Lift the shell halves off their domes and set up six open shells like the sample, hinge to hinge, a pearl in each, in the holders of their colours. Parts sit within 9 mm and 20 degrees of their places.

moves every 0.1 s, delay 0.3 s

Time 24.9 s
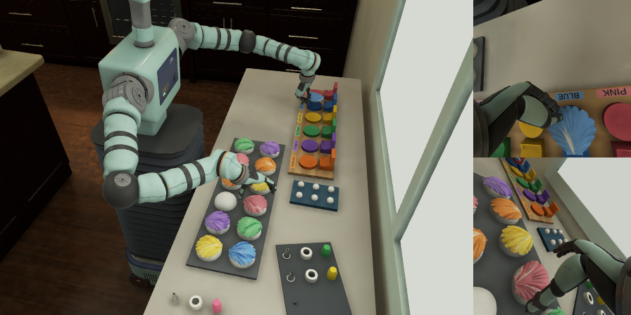C542 R511721452507600503596493526081t513486602i518592602m503593604e424666406 L575722596556576532570435531001t513468604i518454605m503453605e507668624

R498514501500499499500 L499507501
R498519500 L498510501
R499519500 L498510501
R499516500 L499507501
R498509500 L499504501
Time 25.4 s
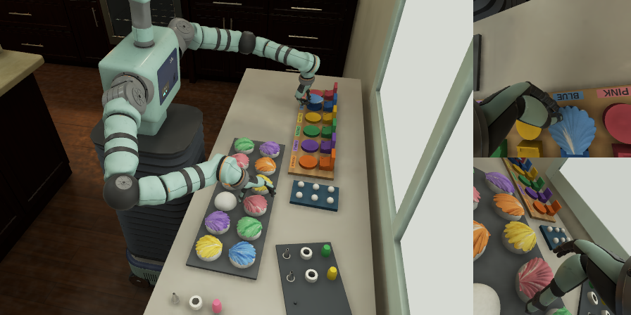C542 R511725452507600503596492526081t513486602i518592602m503593604e424669406 L575725596557576532569435531001t513468604i518454605m503453605e506670624

R499503501 L499501500500501499500
R499500501500500500500
L499498501500500500500
hold
L499499500
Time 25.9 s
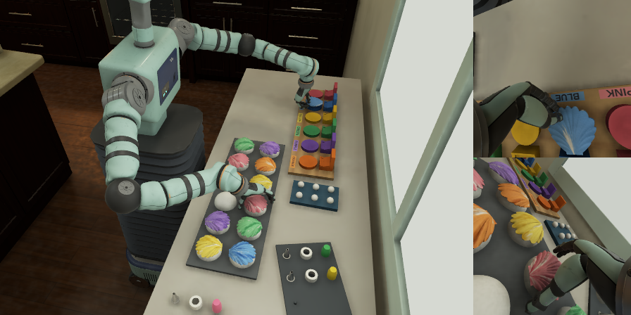C542 R511733452507600503596492527081t513486602i518592602m503593604e423674408 L575729596558575532569434530001t513468604i518454605m503453605e506672624

Rt500503501i500499501m500496501 Lt501497499i499502499
R499499500t500509503i500494503m500491501 Lt500499500i500501500m500501500
Rt500512502i500489503m500488501 L498499500t500501500i500499500m500499500
Ri500488502m500489501 Lt500501500i500499500m500498500
R499499501i500490500m500488500 L499499501t500502500i500498500m500497500
Rt500501500i500501500m500495500 L500498501t500503500i500497500m500497500
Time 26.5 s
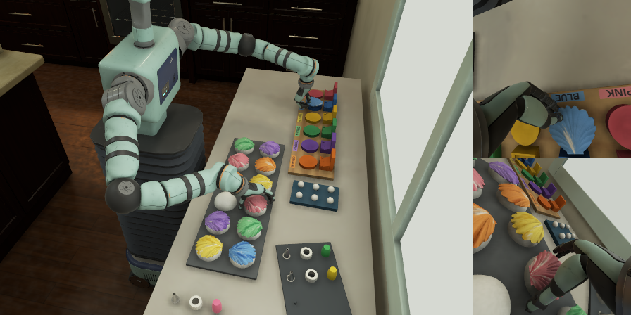C542 R511733452507600503596492527081t513489603i518591603m503589605e423674408 L575729596557575532569434531002t513468604i518454605m503454605e506672624

Rt500505501i500499500m500501500 L501497501t500506500i500494500m500494500
Rt500509502i500498501 L499496500t500511500i500489500m500490500
L495495498t500512500i500487500m500488500
Rt500507501m500499500 L490495496
Ri500495501m500498500 L488495495
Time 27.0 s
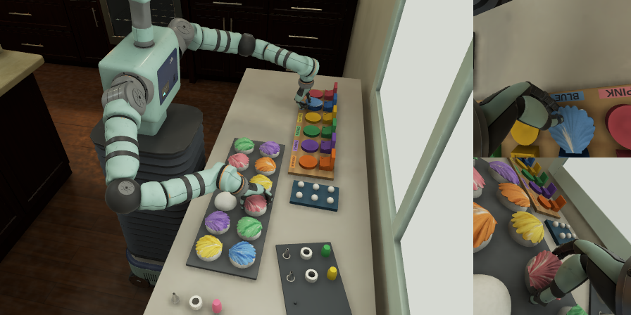C542 R511733452507600503596492527071t513496604i518582605m503578605e423674408 L575729596557575532569434530009t513472605i518450605m503449605e506672624

R500497500 L492495497
R500494501 L496494498
R501486502501501501500 L497487498499500500500
R502478506502502503500 L494479497497500499500
R505472517506507508500 L487472491492501497500
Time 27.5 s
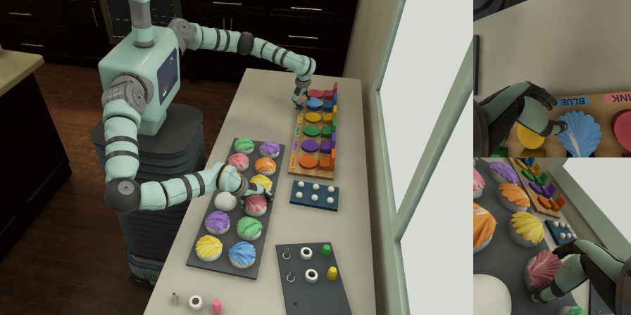C542 R511733452507600503596492527070t513498604i518582605m503579605e424674408 L571727594558575532569434530033t513483605i518437605m503438605e505671626

R510469529510512514500 L480470485486503495500
R513473536512514517500 L477476483482504493500
R514478538513515519500 L476482482480504493500
R515482539514516519500 L476485480480504493500
R515484539514517519500 L476487479479504493500
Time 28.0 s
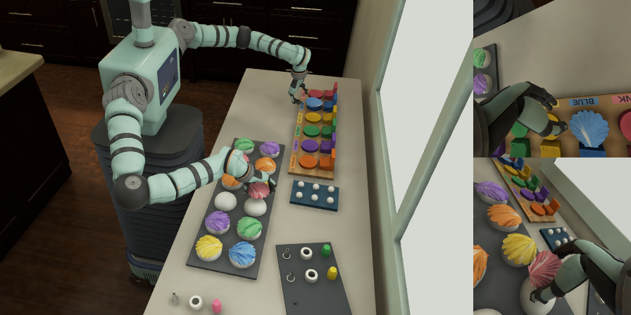C542 R514721459495599513599503516070t513498604i518582605m503579605e432670408 L566715589562576522567435537034t513484605i518437605m503438605e502667634

R514486538514517520500 L476489478479504493500
R513488539514517520500 L476491479479504493500
R513489539514517519500 L476492478479505492500
R513490539514517519500 L476492478479505492500
R513491540515517519500 L476493478478504492500
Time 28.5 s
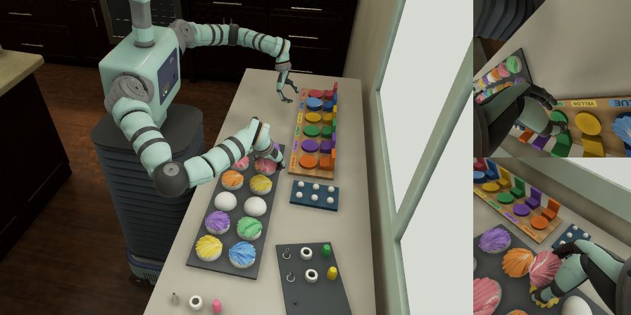C542 R522711482469584543592539491070t513498604i518582605m503579605e455668418 L553708577572568489562444556034t513484605i518437605m503438605e490671647

R513491540515517519500 L476494478478504492500e472534501
R513491539515518520500 L476495477479504492500
R512492539514518520500 L476496476479504492500
R512493540514517519500 L476496475479505492500
R511494540514517519500 L477496475479505492500
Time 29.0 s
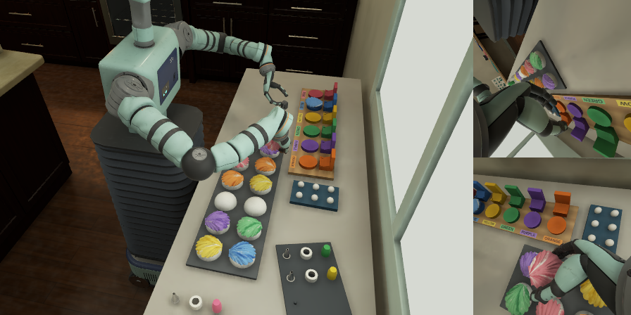C542 R529706503461557572568571481070t513498604i518582605m503579605e471668431 L542704565578549462560459569034t513484605i518437605m503438605e476684652

R510494537514517518500 L479497475480504493500
R509494534513515516500 L480498476482503493500
R507495527510512513500 L484498478486503494500
R504496519507509509500 L489498481490502496500
R502498510504505505500 L494498487495501498500
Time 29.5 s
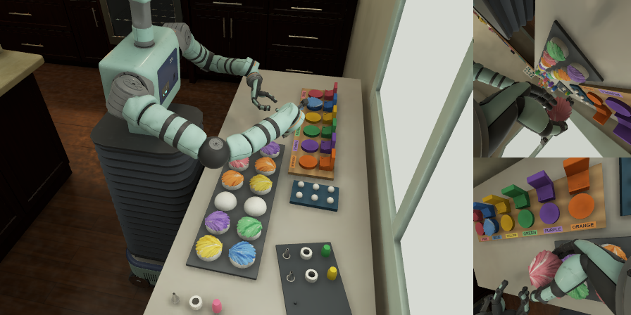C542 R537701528476517596526596489070t513498604i518582605m503579605e479671446 L528701550579515441561482577034t513484605i518437605m503438605e460704645

R500499503 L497499493498501499500
R499498500 L499499497
hold
hold
hold
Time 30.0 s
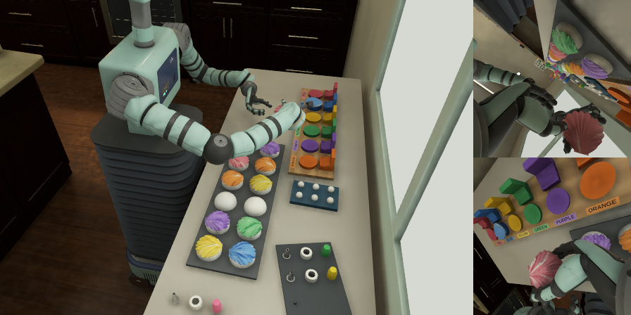C542 R541700538488503599510600498070t513498604i518582605m503579605e481673452 L524700542578500437563491577034t513484605i518437605m503438605e454712636

Rt501505500i499495500
hold
R499499498 L499499498
hold
hold
hold
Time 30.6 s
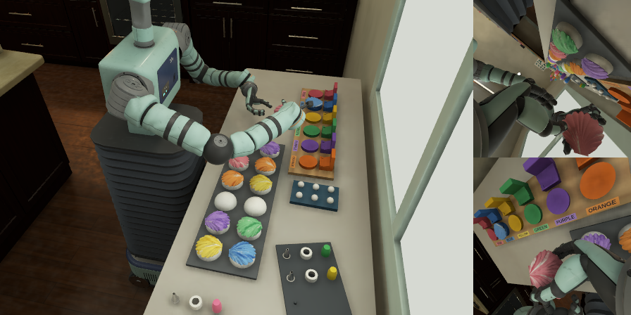C542 R540700538488503599510599498069t513498604i518581605m503579605e481673452 L524700542577500437563491577034t513484605i518437605m503438605e454712636

L503498496500498499500t500494500i500505500m500505500
L507498492500497499500
L512499487500496499500i500506500m500505500
L515499485499495498500t500495500i500506500m500505500e509508480
L511498489t500496500i500506500m500505500e507506484
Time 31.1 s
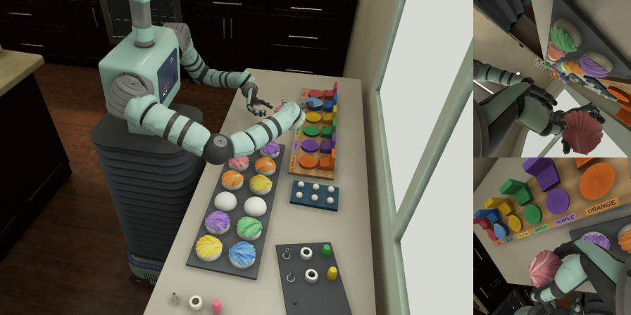C542 R541700537488503599510599498069t514499604i517581605m503579605e481673452 L525700540579499438562491578029t513481605i518440605m503440605e455713635

L506498494t500496500i500506500m500505500
R498498500 L502499497501499500500t500495500i500506500m500505500
Lt500495500i500506500m500505500
L498498500500500500500t500495500i500506500m500505500
Lt500495500i500507500m500505500
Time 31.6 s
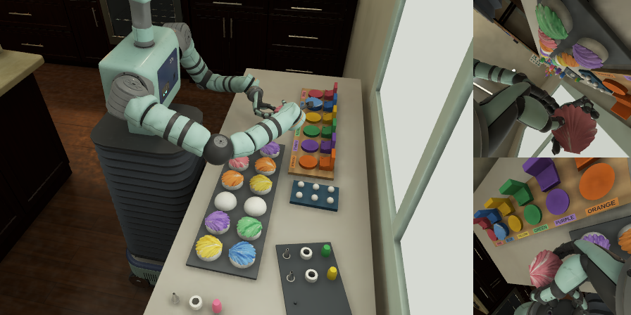C542 R541700537488503599510599498069t514499604i517581605m503579605e481673452 L531700535582497442557490581014t513475605i518448606m503447605e459716628

Lt499495500i500502500m500505500
Rt499505501i500496501 Lt499495500i500500499m500505500
Lt500498499i499505498m500501499
Lt501496498i499507498m500501499
Rt499504501i500497501
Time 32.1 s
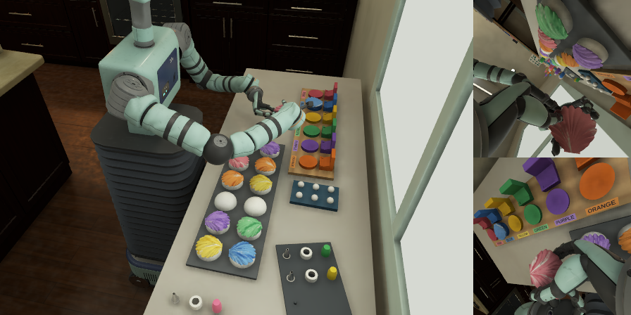C542 R541700537488503599510599498069t514499604i517581605m503579605e481673452 L531700535582498442557490581002t513468605i518454606m503454606e459716628

Rt500501500i500499500m500499500
R499499498t500499500i500501500m500501500
Rm500502500
Rt500499500i500502500m500503500
R498498498t500498500i500502500m500503500 L499498500
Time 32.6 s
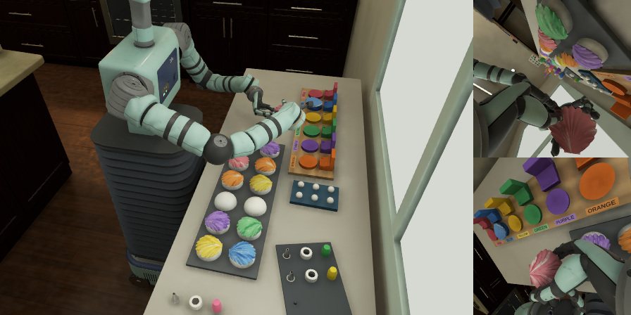C542 R541700537488503599510599498071t514498604i518582605m503579605e481673452 L531700535582498442557490581001t513468604i518455606m503455605e459716628

R499498495t500494500i500505500m500505500 L499498503
R499498486498498497500t499491498i500508498m500510499 L501499510503499501500
R498499477496494493500t499492497m500509498 L505500519507498503500i500503499
R496501473491489487500t499495498 L513500532513497507500
R493502473486484481500i500501499 L521501542518496510500e522467533
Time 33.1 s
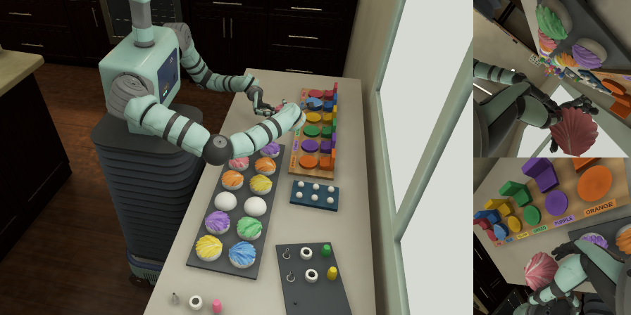C542 R541700535488503599511599498081t514492604i518588604m503584605e481673451 L531700536582498443557490582001t513469605i518456606m503455605e459715628

R492502477484481478500 L525503545521495511500e525462531
R491502480484480477500 L526503544523494512500e527458527
R489502481484481477500 L526503543523494512500
R488503483484481477500 L526503543523494511500
R488504484484480477500 L526504542523494511500
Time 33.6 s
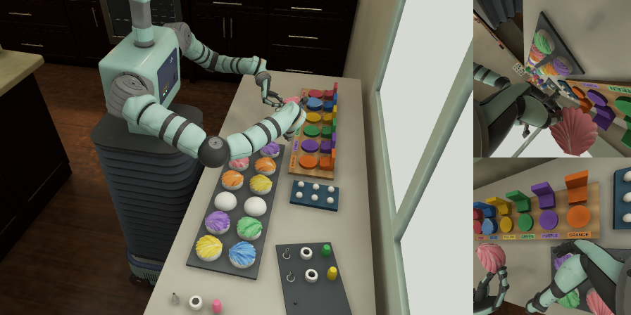C542 R537702521468533589544588484081t513486602i518592603m503592604e479669444 L542703557584528453554473580001t513469605i518456606m503455605e467701643

R488504485484480477500 L526505541522494512500
R488505486484481477500 L526505540522494512500
R488505487484481477500 L526505540523494511500
R487505487484481478500 L526506540523494511500
R486507487484481478500 L526508539523494511500
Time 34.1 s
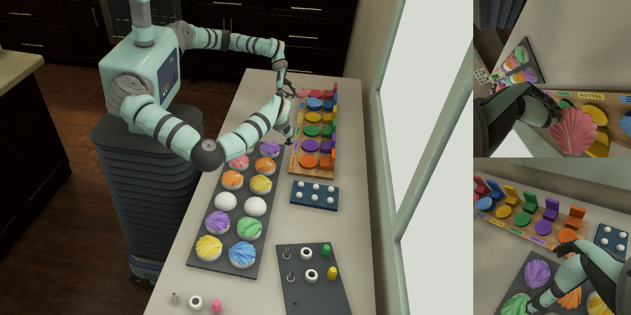C542 R531706511464573558583553485081t513486602i518592602m503592604e475666436 L557708582577561481554453569001t513469605i518456606m503455605e481678651

R486509488484481478500 L527510538523495511500
R486510488484482478500 L526511537522495511500
R487512489486483479500 L524513534521495510500
R488515490487485482500 L521515529519495509500
R491515493491490488500 L513516519513497506500
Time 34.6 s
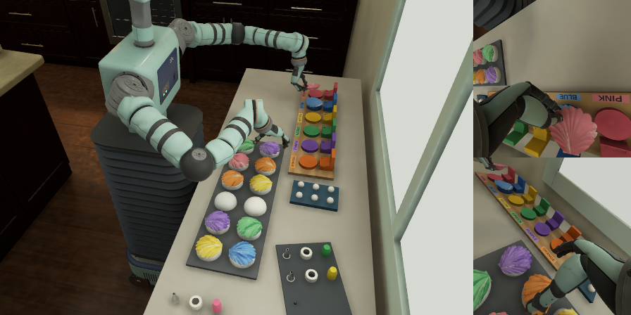C542 R525712503487597521599511509081t513486602i518592602m503592604e469668429 L573713606562576519560438551001t513469605i518456606m503455605e496667642

R495513497496494493500 L506515509507499503500
R497508499 L502510502
R498503500 L499504499
R499500500 L498501499501500499500
hold
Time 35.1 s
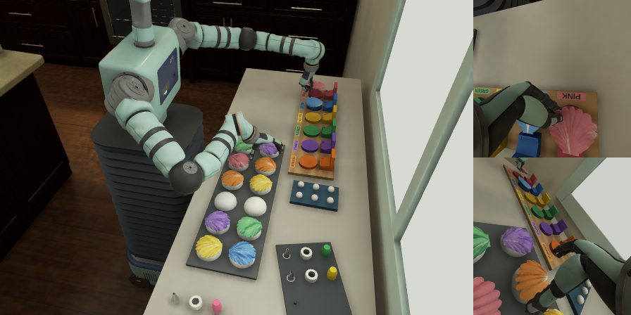C542 R522720499509600504595490529081t513486602i518592602m503592603e461675425 L581721619551576541565435540001t513469605i518456606m503455605e506666627

hold
hold
R499499499499500500500
hold
R499502500 L498500499
R499506500 L498503499500499499500
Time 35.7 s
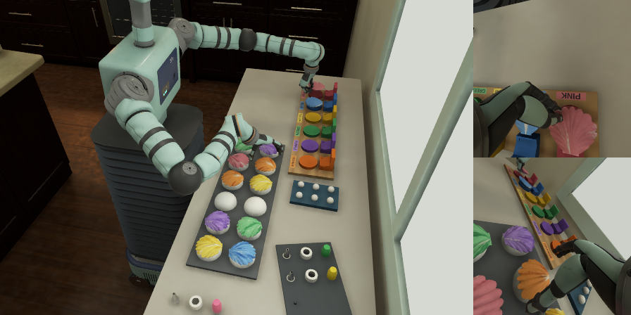C542 R522721499509599504595490529081t513486602i518592602m503592604e460675425 L581723619551575542564435539001t513469605i518456606m503455605e506667626

R499514499499500500500 L498507499501498498500
R499520500 L497510499501497498500
R499519500 L497510499
R499515499 L498508499
R499509500 L499504499500500499500
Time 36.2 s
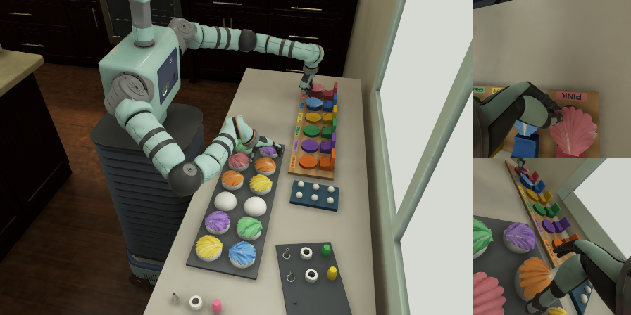C542 R522725499509600502595491529081t513486602i518592602m503592604e460677425 L581725619551574543563433540001t513469605i518456606m503455605e506668626

R499504500
L498499500
hold
hold
hold
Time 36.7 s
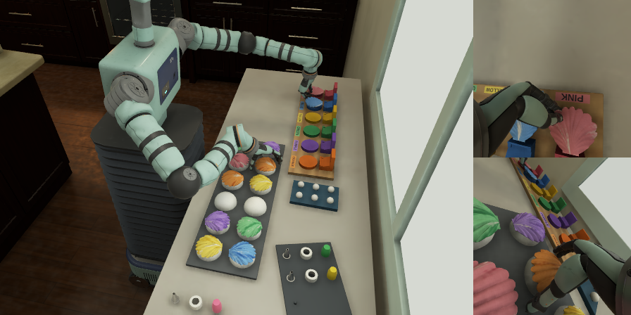C542 R522732499509600502595491529081t513486602i518592602m503592603e458682427 L581729618552573544561432541001t513469605i518456606m503455605e505671626

R499499499t500506503i500495503m500495502 Lt501497499i500502499
R499500499499500500500t500511503i500490503m500490502 Lt500499500i500501500
Rt500512502i500489502m500489501 L498499499t500501500i500499500m500499500
Rt500509501i500491501m500489500 Lt500502500i500498500m500498500
Rt500506500i500494500m500490500 L500497500t500503500i500496500m500497500
Rt500504501i500498501m500501500 L500496501t500503500i500495500m500496500
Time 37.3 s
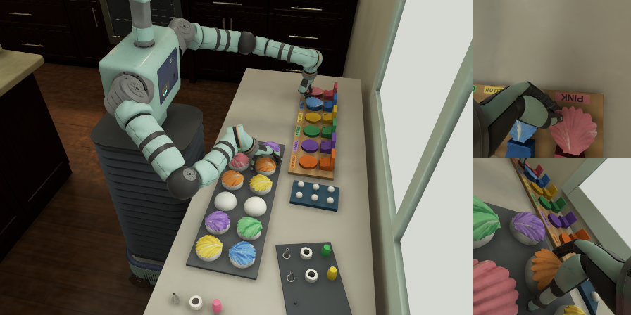C542 R522733499509600501595491529081t513491603i518588604m503588605e458682427 L581729618552573544561432541002t513469605i518455606m503455605e505671626

Rt500505501i500498501 L498495499t500508500i500486500m500491500
L495495497t500512500i500483500m500487500
L491495494i500485499m500488500
L489495492i500491499
R499497500 L493494494
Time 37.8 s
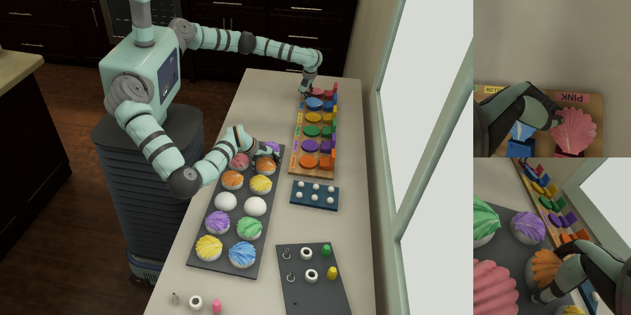C542 R522733499509600501595491529071t513497604i518582605m503581605e459682427 L581729618552573544561432541010t513474605i518452607m503450605e505670626

R499495500 L497493497
R499488500501500500500 L497487497
R500481502503500500500 L495478495497499501500
R502474508508502502500 L488469487491495503500
R503471514514503505500 L481464479484492505500
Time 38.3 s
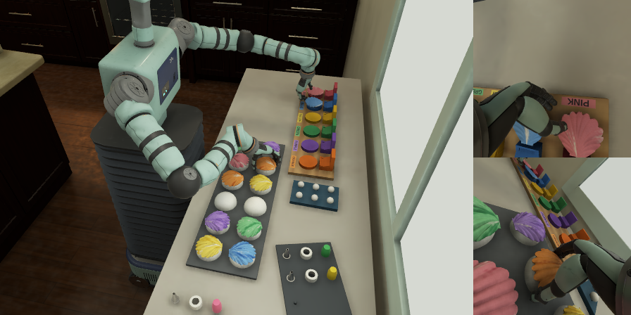C542 R522732499509600501595491529071t513498604i518582605m503582605e459682427 L578727616552573544561432541034t512484605i518437606m503438605e504670629

R505475518518504507500 L477467473479490506500
R506481520521504508500 L475474470476488507500
R507486521523504508500 L475479469474488508500
R507489522523505508500 L475482468473488509500
R506490522523505508500 L474484467473487509500
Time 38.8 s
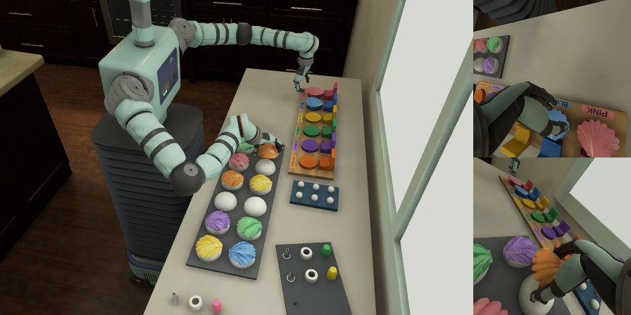C542 R524720505503598520597492524071t513498604i518582605m503582605e461678427 L570712606543585532559447561034t512484605i518437606m503438605e502664635

R506492522524505508500 L474486467473487508500
R506494522524505508500 L474488467472487508500
R506495522524505508500 L474489467472487508500
R505496522523505508500 L474491467473487508500
R505497523523505507500 L474492467473488508500
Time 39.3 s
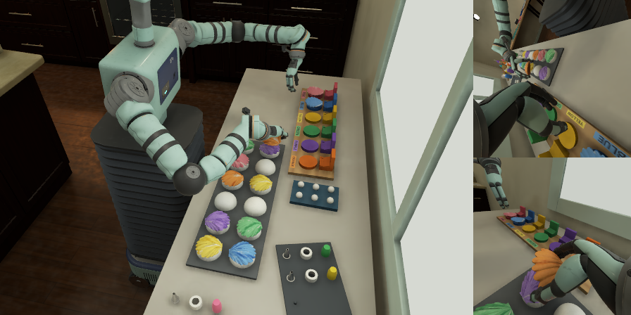C542 R527714518493582557599499514071t513498604i518582605m503582605e462683431 L557703589527596499548488587034t512484605i518437606m503438605e495666644

R506498523523505507500 L475492466473488508500
R505499522522505508500 L475493466473487508500
R504499521521505508500 L476495467474488507500
R504499519520504507500 L479495468477489506500
R503499515515503505500 L484496473482491505500
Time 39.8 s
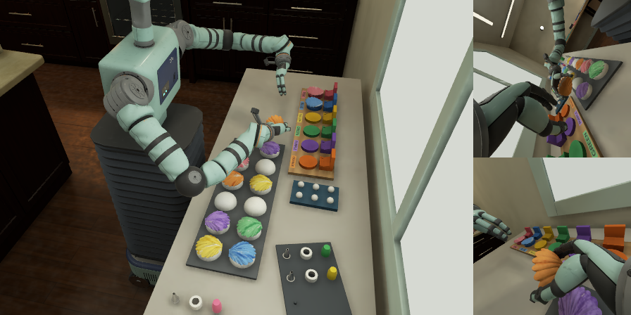C542 R532711533489543590599511506071t513498604i518582605m503582605e461694440 L542698568518586453521544587034t512484605i518437606m503438605e483679650

R502499510510503503500 L489497478487494504500
R500499505505502501500 L494498485493497502500
R499499501502500500500 L497498492
hold
hold
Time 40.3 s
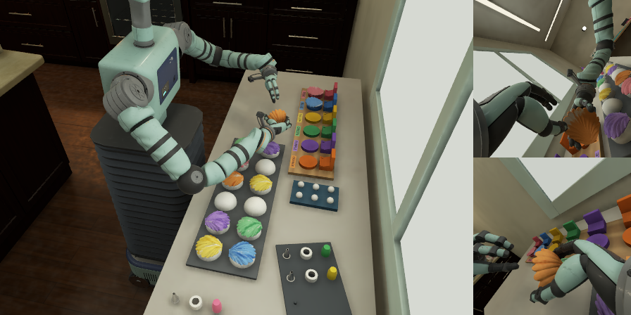C542 R534710542492513599598521505071t513498604i518582605m503582605e460701449 L532695553520567428501573568034t512484605i518437606m503438605e471697645

L499498499
hold
L499499499t500495500i500504500m500503500
Rt501503501i499496501 L500503496499500499500t500493500i500507500m500505500
L501507492m500505500
L502511488499499499500t500494500i500507500m500505500e503508490
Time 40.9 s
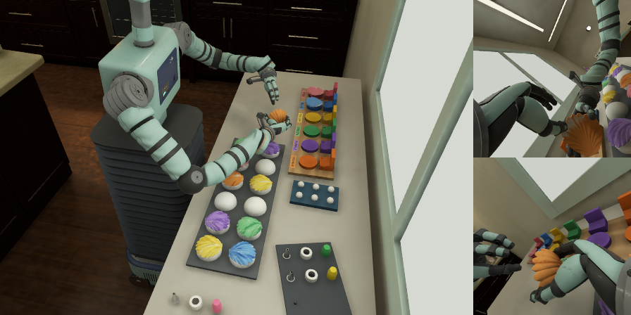C542 R535710543493509599598521505071t513498604i518582605m503582605e460702449 L532695550521564426499576565034t512484605i518437606m503438605e471698644

L503513485498499498500t500495500i500507500m500505500
L502509488t500495500i500507500m500505500
L501504493t500495500i500507500m500505500
L499501497t500495500i500507500m500505500
Lt500494500i500507500m500505500
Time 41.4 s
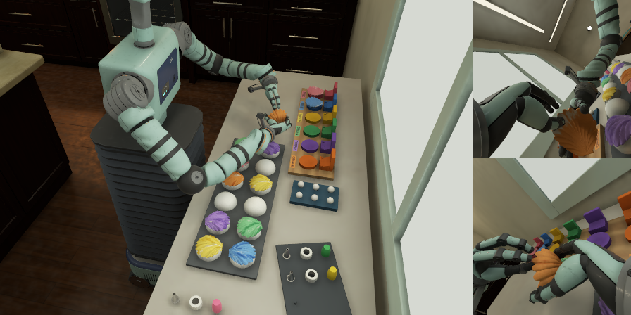C542 R535710543493510599598521505072t513497605i517582606m503582605e460702449 L533701544522561424500578563016t513475605i518448606m503445605e471702639

Lt500494500i500506499m500505500
Lt500494500m500505500
Lt500499499m500506500
Lt500495498i500505498m500501499
Lt500493498i499507498
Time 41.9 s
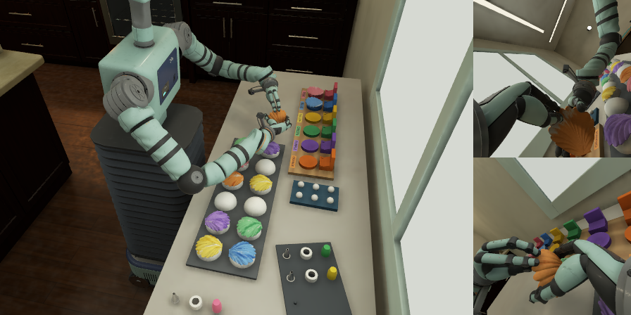C542 R535710543493510599598521505072t513497605i517582606m503582605e460702449 L534702543523561424500578563002t513469605i518456606m503453606e472704638

hold
Rt500503500i500497500m500499500 Lt501492498i499505498
Rt500501500i500499500
Rt500499500i500501500m500501500
R499498499t500498500i500502500m500502500
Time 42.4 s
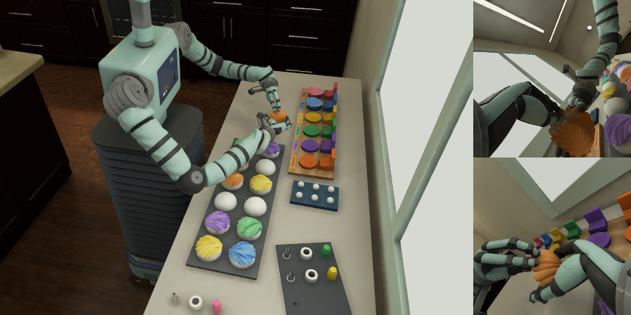C542 R535710543493510599598521505072t513497605i517582605m503582605e460702449 L534702543523561424500578563000t512468605i518457606m503455605e472704638

Rt500498500i500502500m500503500
R498498497t500498500i500502500m500503500 L499498500
R498498495t500495499i500505499m500506500 L499498501
R498497488499500500500t500492497i500507497m500508498 L499499502501501499500
R495496478497499499500m500507499 L499499502503502498500
R489495464493497496500i500502499 L501499497508505496500
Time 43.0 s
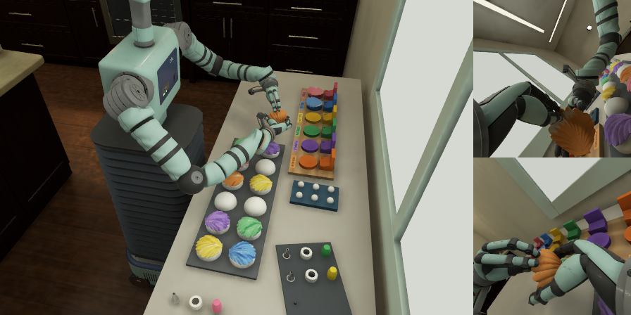C542 R535710543493510599598521505078t513495604i517586605m503585605e460702449 L534702543523561424500578563000t512468605i518456606m503454605e472704638

R484494452490495494500 L503500492512509493500
R480494446488494492500 L505500488514512491500
R476494445486494491500 L506499485516513490500
R475494446484493491500 L507499484517513490500
R474494447484492491500 L507500483518513490500
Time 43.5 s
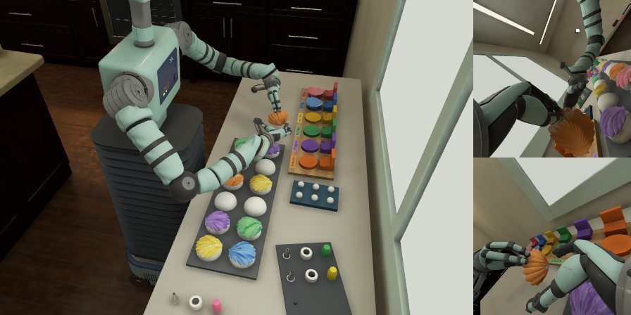C542 R531709527490520597598517507081t513487602i517589604m503593604e455697436 L535702543521568430510570571000t512467605i518456606m503454605e477699638

R474495447484492491500 L506500482518514489500
R474495447484492491500 L506500482518514489500
R473495448484493491500 L506500482518513489500
R473496448484493491500 L506501481518513489500
R473497449483492491500 L506502481518514489500
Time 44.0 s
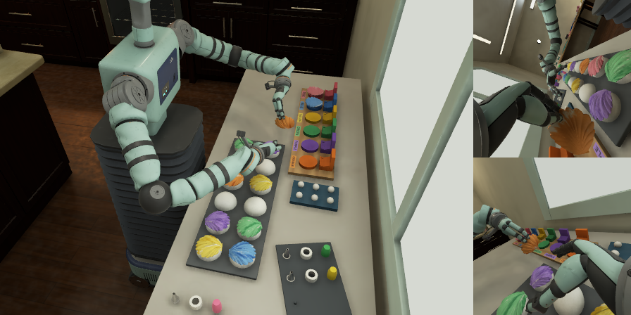C542 R517708497485550585599503516081t513487601i517589604m503593604e438686417 L539704534520584449542540582000t512467605i518456606m503454605e496687629

R473498449483492491500 L506502481518514489500
R473498449483492491500 L506502481518514489500
R473498450483492491500 L506503481518514489500t502494498m500502499
R473499451484493491500 L506504481517514489500
R472500451484493491500 L506504481517514489500
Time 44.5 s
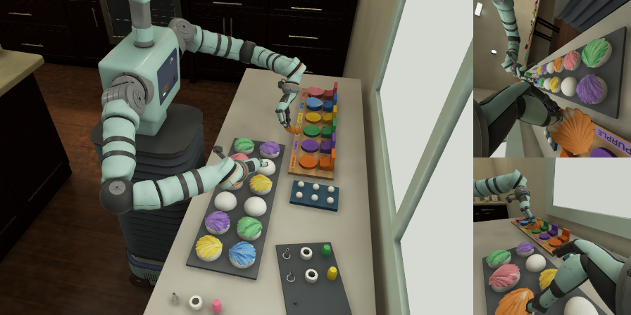C542 R503708467486576563595493529081t513487601i517589604m503593604e419671406 L543706524529592473568500574000t512467605i518456606m503454605e509674611

R472501451483493491500 L506505481518513489500
R472503451483493491500 L506507481518513489500
R472505452483493491500i501502499 L506509481517514489500
R472508453483493491500 L506512482517514489500
R475512457484493492500 L504516484516512490500
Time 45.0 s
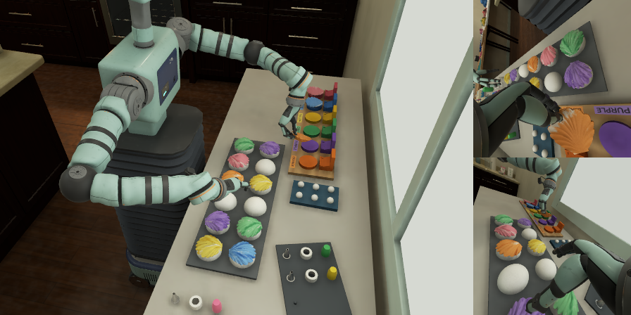C542 R488709438495594535589489544081t513487601i517590604m503593604e399658404 L548710514544590495581463546000t512468605i518456606m503454605e514664587

R478517463486495493500 L503518486513510491500
R486517477491497496500 L502518492508507494500
R493515491 L500515498503503497500
R498508499i500504498 L499509501
R500503502499500500500 L500503502
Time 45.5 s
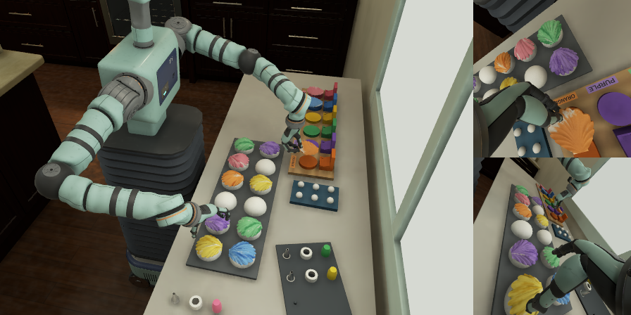C542 R475715413508599507581490558081t513487601i518588604m503593604e384661409 L552718504560579509578439511000t512468605i518456606m503454605e508661562

L499500501
hold
hold
hold
R499498501
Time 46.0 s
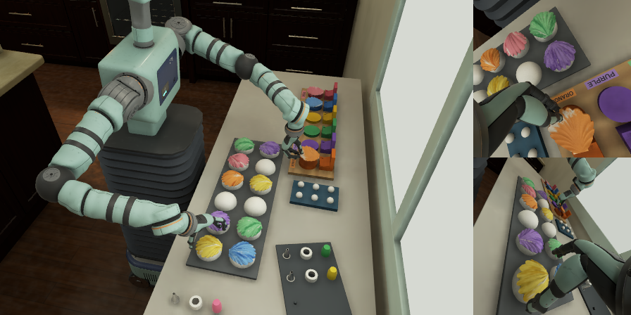C542 R474720410509600503580491560081t513487601i518589604m503593604e383664410 L553722503563577510577437507000t512468605i518456606m503454605e505663558

hold
R499498502 L499498503
R499498503 L499498504
hold
R499498502
